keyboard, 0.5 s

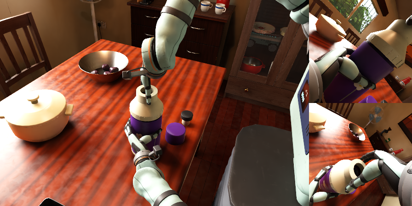R -8 412 568, 1 100 0, -18 0 98, 81, tips 14 -11 103, 18 85 105, 3 85 106. L -7 546 556, 42 -3 91, 91 0 -42, 81, tips 13 11 102, 18 -98 99, 4 -99 101. Base. Camera 674, 2 63 78, 100 -4 0

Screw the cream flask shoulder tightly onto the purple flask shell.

R> d1 f1 w2 thumb 0 4 2 index 0 -1 1 middle 0 -1 0
